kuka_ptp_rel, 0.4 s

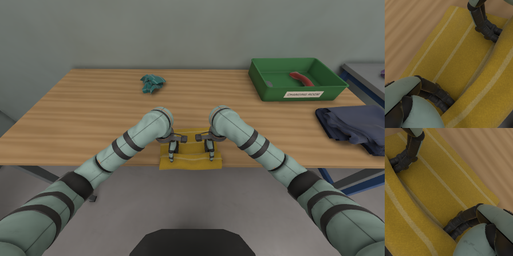R joints 47 24 -37 103 90 -133 98, 439 -68 27, -48 -1 -88, 87 14 -48, 40, tips 13 13 104, 18 66 105, 4 66 105. L joints 46 26 -37 105 91 -132 99, 434 75 27, -48 0 -88, -87 13 47, 40, tips 13 -13 104, 18 -66 105, 4 -65 105. Torso joints 225. Base. Head 0 42. Camera 153 0 543, 63 0 -77, 0 -100 0

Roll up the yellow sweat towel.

R: PTP_REL {A1 -3.55, A2 0.14, A3 -1.21, A4 6.47, A5 -14.96, A6 5.74, A7 -3.74}
R: GRIP(40.7)
L: PTP_REL {A1 -3.77, A2 0.03, A3 -0.84, A4 6.35, A5 -14.89, A6 5.56, A7 -4.37}
L: GRIP(40.5)
